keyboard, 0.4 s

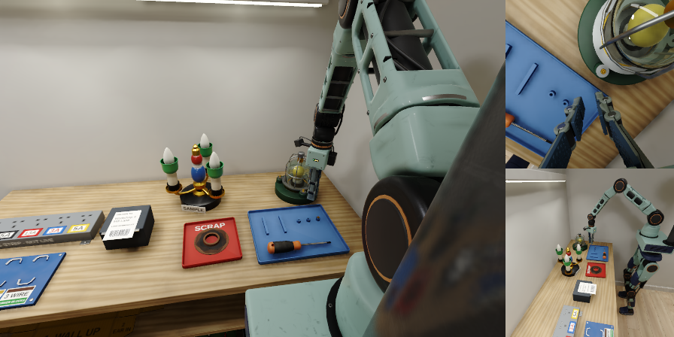R 222 495 675, 0 100 1, 47 -1 88, 22. Base. Camera 580, 1 51 86, 100 -2 0

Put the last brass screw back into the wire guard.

> d10 f10 s23 q35
